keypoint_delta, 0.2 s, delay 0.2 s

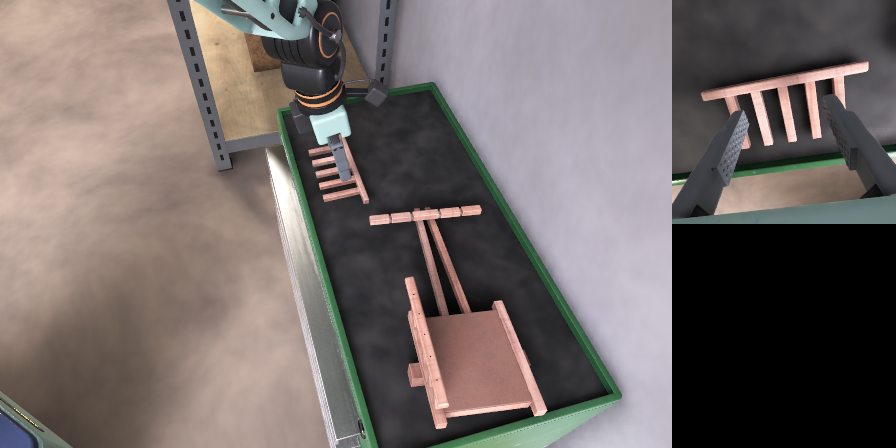R 2 553 530, 19 98 5, 26 0 -97, 64. Camera 584, 0 81 59, 100 1 0

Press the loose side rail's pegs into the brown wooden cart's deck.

R501521501501500501501501501
